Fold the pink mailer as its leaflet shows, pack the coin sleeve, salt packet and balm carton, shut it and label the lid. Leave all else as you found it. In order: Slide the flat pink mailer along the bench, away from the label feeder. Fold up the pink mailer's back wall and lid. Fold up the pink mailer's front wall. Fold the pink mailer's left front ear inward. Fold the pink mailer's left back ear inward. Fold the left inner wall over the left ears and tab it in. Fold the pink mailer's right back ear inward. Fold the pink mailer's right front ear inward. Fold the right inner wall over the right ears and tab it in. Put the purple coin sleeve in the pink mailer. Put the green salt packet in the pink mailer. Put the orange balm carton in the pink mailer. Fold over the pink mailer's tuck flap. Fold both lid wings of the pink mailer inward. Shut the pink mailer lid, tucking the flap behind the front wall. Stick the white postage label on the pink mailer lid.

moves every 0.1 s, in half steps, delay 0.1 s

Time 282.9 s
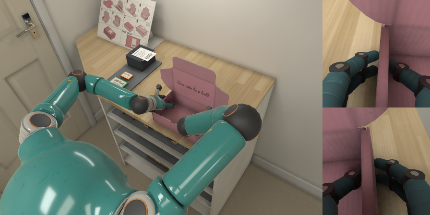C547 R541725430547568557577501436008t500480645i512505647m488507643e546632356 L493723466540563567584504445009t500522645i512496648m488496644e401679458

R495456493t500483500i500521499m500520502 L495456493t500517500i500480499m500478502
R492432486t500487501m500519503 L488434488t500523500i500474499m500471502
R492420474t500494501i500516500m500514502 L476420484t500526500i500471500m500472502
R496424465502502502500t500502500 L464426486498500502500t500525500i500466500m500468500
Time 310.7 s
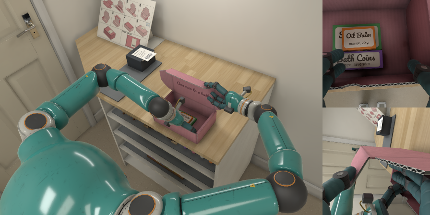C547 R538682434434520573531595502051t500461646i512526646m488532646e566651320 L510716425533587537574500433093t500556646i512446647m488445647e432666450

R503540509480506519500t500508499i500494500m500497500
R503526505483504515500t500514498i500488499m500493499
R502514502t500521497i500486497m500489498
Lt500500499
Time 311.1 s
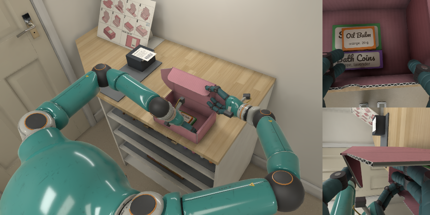C547 R539689435434520573521597492052t500459646i512526646m488529646e566654322 L510716425533587537574500433094t500556646i512446647m488445647e432666450

R502510500498502500500t500505500i500510501m500506501
Rt500502500
hold
Rt500505500 Lm500499500
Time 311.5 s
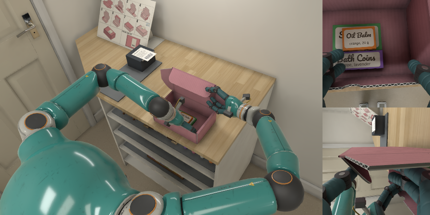C547 R539689435435520573521597492047t500463646i512526646m488528646e566655322 L510716425533587537574500433093t500556645i512446647m488445647e432666450

Rt500507499
R500502500500500498500t500505499i500503500m500503500 Lt500494501i500505500m500505500
R498492498508496489500t500506499 Lt500488501i500511500m500511500
R499480494515494482500 L500496500i500511500m500511500
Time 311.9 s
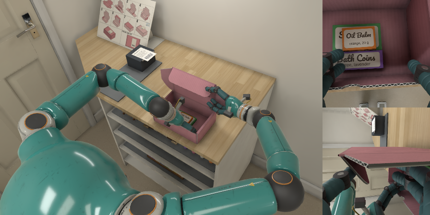C547 R539689435435520573522597492052t500463646i512532646m488532646e566655322 L510716425533587537574500433092t500555645i512446647m488446647e432666450

R499466492513496484500t500506499e500476490 L504486503t500492500i500511500m500512500
R503456492 L500474514502502498500t500495500i500512500m500512500
R514450492490504510500 L483458542509508495500i500505500m500510500
R521454485480506511500 L464450565513514494500t500495500i500505500m500505500
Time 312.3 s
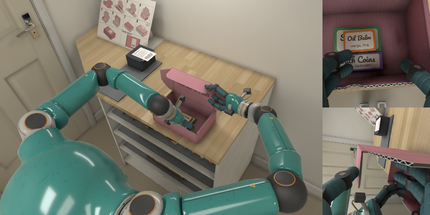C547 R539682434435521573532595501050t500467645i512534646m488534646e566650319 L510713426534586537574500432067t500544646i512460647m488459647e431665451

R516458466486506475500t500498500 L451446571516520493500i500503500m500503500
R510468453494504438500t500497500 L448444566517522493500t500496500
R515488460500502421500t500497501 L445446561517522495500t500495500
R519510473503500415500t500498501e479434468 L445446561517520495500t500497499i500503499m500503499
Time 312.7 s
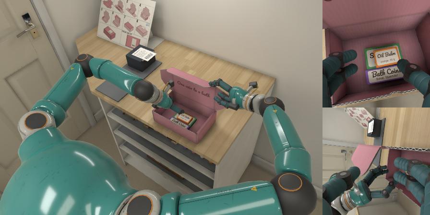C547 R542674427444538573547588491050t500467645i512534646m488534646e564638311 L501701440543580541564505423058t500539646i512464647m488465647e413658458

R519522485503500415500e475432481 L444446563517520493500t500499500i500501500m500501500
R516522491502500419500 L449448562517520493500t500499500
R513516494500498427500 L456456557515520495500t500499500
R513514496501498435500 L465462551513518496500
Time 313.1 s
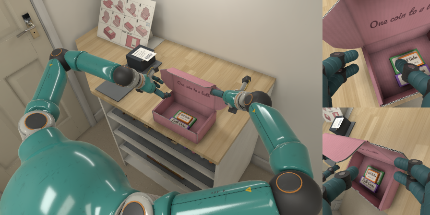C547 R547677423476563574589544492052t500465646i512534646m488534646e559624306 L490689454554572544552512415054t500537646i512466647m488466647e390651460

R513512496501500445500 L471470548513514496500e433480486
R509510495499500457500e455430527 L483480542509512495500
R505508495500500465500e473464518 L492486535507510497500
R505508497501500470500e497498506 L497490532507508497500
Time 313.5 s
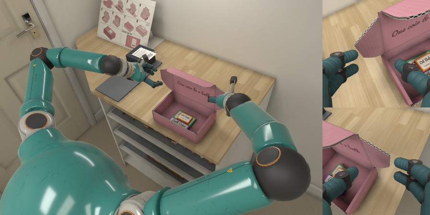C547 R550679422502567575600505493052t500465646i512534646m488534646e550609311 L484682464561566543542518411053t500536645i512466647m488466647e375647458

R506508499501500472500e514520498 L497492532507510497500
R508504499501500472500e521526498 L494490534507510497500
R506502499502500478500e517524497 L496494526504506499500
R502500500502500488500 L498498512
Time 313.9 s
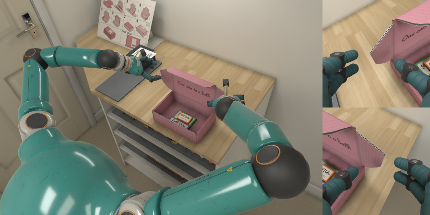C547 R551681422516564575598483493052t500465646i512534646m488534646e552611311 L483680471566563541536522409053t500536645i512466647m488466647e369647456

hold
hold
hold
hold
hold
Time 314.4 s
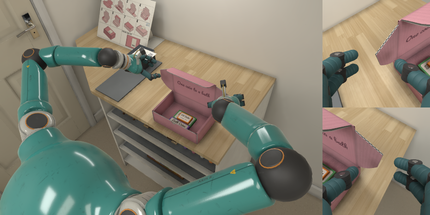C547 R551681422520563575597478493052t500465646i512534646m488534646e553612311 L483680473566563541535523409053t500536645i512466647m488466647e369647456

L500502498
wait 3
R502510513e505510515 L513510506
R505520527e511522528 L524520512
R508526534e515530533 L530526515
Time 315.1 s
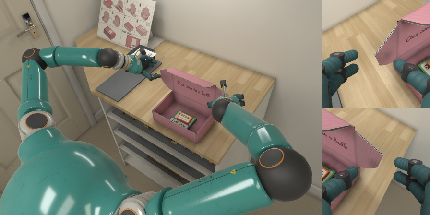C547 R551682422520563576597478493052t500465646i512534646m488534646e553613312 L483681473566562541535523409053t500536645i512466647m488466647e370647456

R507524532e515532529 L530526515
R505522529e513530529 L528524513500502500500
R501522531500502500500e511528532 L529522509498498500500
R480514535499514504500 L540514491496486499500
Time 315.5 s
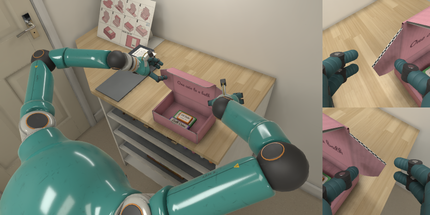C547 R553687429520563575597478493052t500465646i512534646m488534646e556619319 L490686476566563541535522409053t500536645i512466647m488466647e376651458

R459504538500528510500 L548504472490472496500
R461500524506542523500 L534498469478458486500
R477498504512552537500 L510498479470450476500
R485498493515556541500e499510516 L499498484464446471500
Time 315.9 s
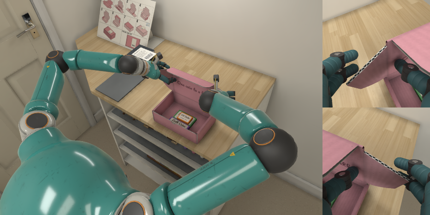C547 R547689436528564572596487474052t500465646i512534646m488534646e555622330 L498688472560564547553512416053t500536645i512466647m488466647e389655460

R485498493519558544500e499510516 L499500484463442469500
R481506495525564553500e503518517 L499508480456436462500
R477514494532568562500m500498500e507526516 L502512476450432451500
R474518498532564562500e507532517 L506516475450436449500
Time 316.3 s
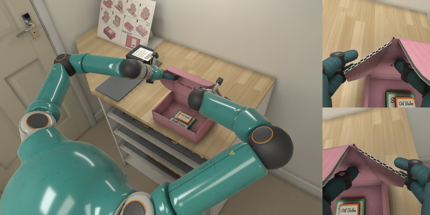C547 R543689435536565567574524437053t500465646i512534646m488536647e555625333 L498688469554565554582476447053t500535645i512466647m488465647e395660461

R471516505529554554500m500497500e504528521 L513514474457446456500e527538497
R467512513520536536500 L523512474471466471500m500502500e533526496
R468506519509516518500t500499499m500497500 L529508475486486485500
R479506515 L519506485m500503500
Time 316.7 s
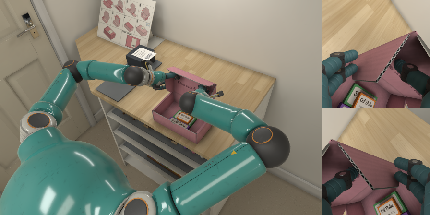C547 R537692435537565566531559425051t500466646i512534646m488535647e556630338 L500691463553565554580441492052t500534645i512466647m488464647e401667460

L509500495500498500500m500503499
Rt500498500
Rt500499501 L502500498t500502501m500503499
Rt500500501
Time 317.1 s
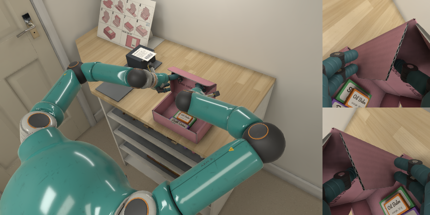C547 R535693437537565566528560425052t500465645i512534646m488534647e555631340 L502692461552565555580440495052t500534645i512466647m488465647e404669460

hold
R502500500t500498500i500503500m500501500 L500500502t500504500i500498500m500501500
R513498494500498498500 L487498514502504502500m500500499
R526496488497494491500m500502500 L475494528505510507500t500504500m500499500
R535490484486476475500 L470488533519526520500
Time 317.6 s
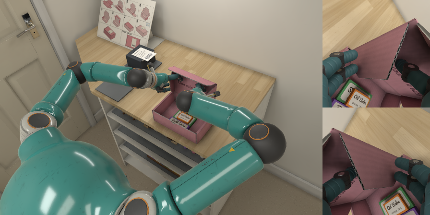C547 R536692437537565566529560425055t500463645i512535646m488535647e556631339 L501692462553565555580440494056t500538646i512465647m488465646e402668460

R536484478478460462500m500501500e503470460 L469484529531538532500t500499500i500499500
R523484461482466475500 L458486509520532524500
R505488448490482496500 L447488489500520510500m500500501
R499482447494488511500 L448482483487514502500
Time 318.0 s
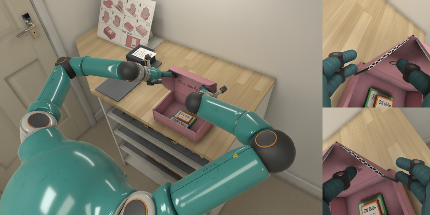C547 R543690431535566566555543428057t500462645i512536646m488536647e557627330 L494689467554566553584457468057t500539646i512464647m488464646e392662461

R502468454493488519500 L455470490479510502500m500499500
R517460472489490529500 L468462511471508505500
R532458493486494534500 L485458530464506506500
R542468517482496533500 L504468547464504506500
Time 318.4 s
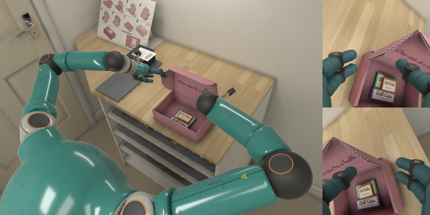C547 R543684421520574565555546430057t500462645i512536646m488537647e559625316 L484683466556574538582454467057t500538646i512464647m488463647e379656459

R547480534480498531500 L519480556464502508500
R541498546479498529500 L531498554465502512500
R534510551479498527500 L538510547469502513500
R517520554477496526500 L545520534469502513500
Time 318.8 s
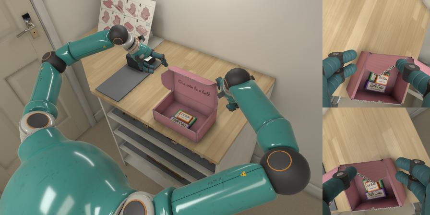C547 R552679427500584554545548425057t500462645i512536646m488537647e559626321 L487679476552584515585452478057t500538646i512464647m488463647e386655460

R501524551477494526500 L548526516469504515500
R477526537479492525500 L540528491471506515500
R464524518482492521500 L527526472476508512500
R473514503490494512500 L512516476484504507500
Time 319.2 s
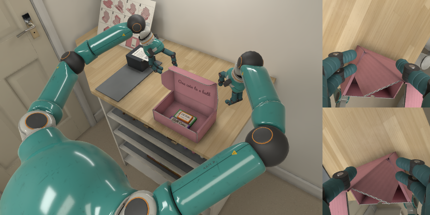C547 R552685437480590538539543419057t500462645i512536646m488537647e556632340 L497684478543590492589457485057t500538646i512464647m488463647e404656460

hold
L500498500500500500500
hold
hold
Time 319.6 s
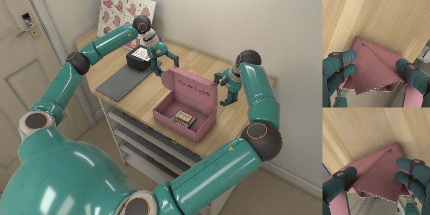C547 R548687437474591534539542418057t500462645i512536646m488537647e555634343 L498686475539591485590459486057t500538646i512464647m488463647e408657459

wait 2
L498500502
hold
R500500502
hold
